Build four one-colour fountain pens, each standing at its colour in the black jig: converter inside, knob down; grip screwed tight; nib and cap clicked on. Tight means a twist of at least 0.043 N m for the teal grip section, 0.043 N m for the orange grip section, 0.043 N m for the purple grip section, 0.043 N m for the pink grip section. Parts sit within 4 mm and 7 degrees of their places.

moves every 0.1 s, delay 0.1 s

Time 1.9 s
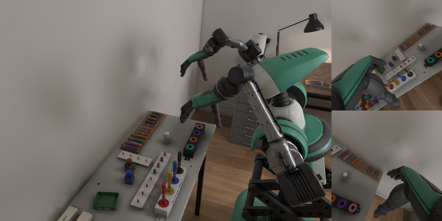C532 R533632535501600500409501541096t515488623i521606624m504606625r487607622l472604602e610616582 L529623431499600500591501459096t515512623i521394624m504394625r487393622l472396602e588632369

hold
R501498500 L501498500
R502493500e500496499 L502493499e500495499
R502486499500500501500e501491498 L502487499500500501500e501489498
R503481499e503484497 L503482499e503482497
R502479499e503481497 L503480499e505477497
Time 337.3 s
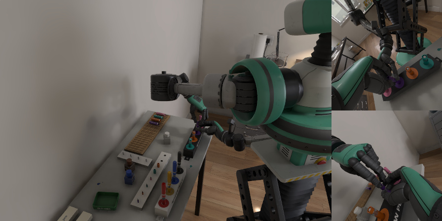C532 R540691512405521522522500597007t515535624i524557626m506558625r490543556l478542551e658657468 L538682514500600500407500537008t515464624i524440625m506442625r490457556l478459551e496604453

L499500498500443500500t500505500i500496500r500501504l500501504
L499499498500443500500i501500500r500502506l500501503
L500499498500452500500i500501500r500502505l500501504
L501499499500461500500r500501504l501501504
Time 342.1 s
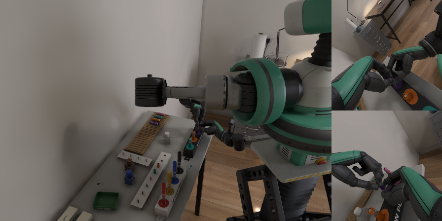C532 R539691512405521522523500597007t515535624i524557626m504557625r490543556l478542551e658657468 L538682513499600499425499434000t517459624i523448625m505442625r490459557l479460552e486596431

Rt502525490i497484493 L500498504500546499500t496486494m500508496r500499499l500499499
L501498505500552499500
L502498505500547499500
L503498504500536499500
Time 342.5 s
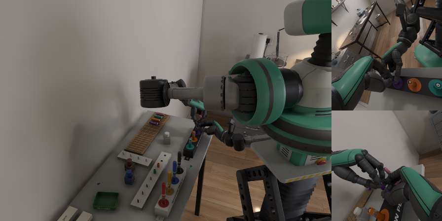C532 R539691512405521522523500597006t515535624i524557626m504557625r490543556l478542551e658657468 L538682513499600500401499490000t517460624i523448625m505442625r490458556l478458551e490602441

L503497504500519499500
L503497503500507499500
Lt494486494i499505498m500507497r499499500
hold
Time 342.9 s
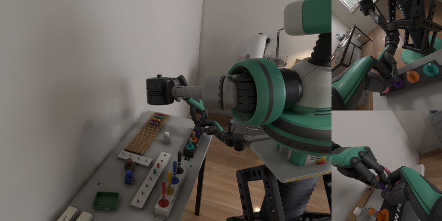C532 R539691512405521522523500597006t515535624i524557626m504557625r490543556l478542551e658657468 L538682514500600499403500523000t517460624i523448625m505442625r490458556l478458551e494604449

Lt496491497i499503499m500504498
L503498503500499500500t500498499i500501499m500501499r501500500
Lt501500500i500499500m500499500r501501500
L502498503501498500500t500501500i500499500m500498500
L502498503t499501500i499498500m500498500
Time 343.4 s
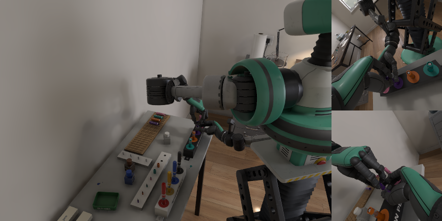C532 R539691512405521522523500597006t515535624i524557626m504557625r490543556l478542551e658657468 L538682514500600499403500523003t518462624i524446625m505442625r490457556l478458551e494604449

L502498502500498500500t498502500i499498500m500497500
Lt498507499i500492499m500493500r500501502l500501501
Lt497508499i500491499m500495500l501503503
L501499501500495500500i500491500m501498501r500501506l500501504e498496498
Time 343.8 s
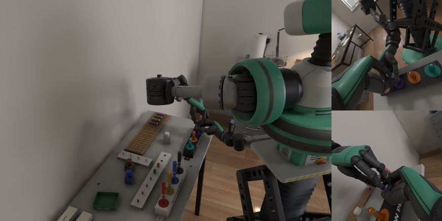C532 R539691512405521522523500597006t515535624i524556626m504557625r490543556l478542551e658657468 L538682514500600500402500521011t518465624i524441625m505438625r491458556l478458551e494604448

L500500500500482500500t498502501i500496501r499501504l500501503e493495487
L499500499500468500500t499500501i500500501l500499504
L499500498500455500500i500502500r500500502l501501504
L499500498500449500500i500502500r500500502l501501504
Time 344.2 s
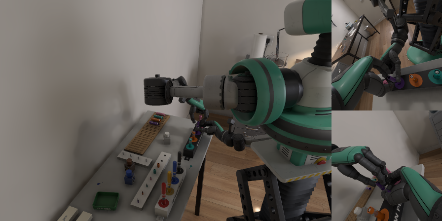C532 R540691512405521522522500597006t515535624i524556625m504557625r490543556l478542551e658657468 L538682515499600500400499497022t515471625i524434625m506436626r490460561l478460555e491603444

Rt501525489i496484493m501488494 L500499498500453500500r500500502e490487470
L501499499500461500500r500500502
L501499499500465500500r500500502
L501500499500466500500r500500502
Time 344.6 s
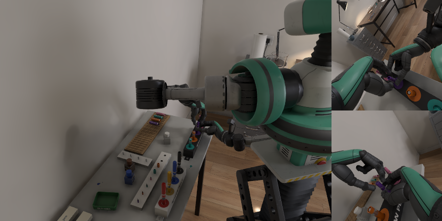C532 R539691512405521522522500597006t515535624i524556625m506557625r490543556l478542551e658657468 L538681514499600500422499437020t515471625i524436625m506436626r490460564l479461559e487598432

L501500499500467500500
L501500499500468500500
L501500499500466500500
L500500500500461501500
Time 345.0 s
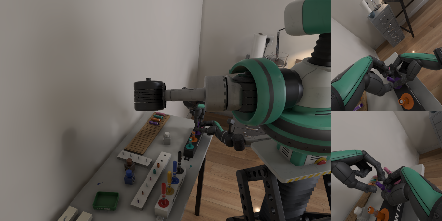C532 R539691512405521522522500597006t515535624i523556625m506557625r490543556l478542551e658657468 L538682513500600499459499409020t515471625i524436625m506436626r490460566l479461559e486598427

L500500500500457501500
L500499501500452501500
L501499501500446501500
L501500501500442501500e516524540
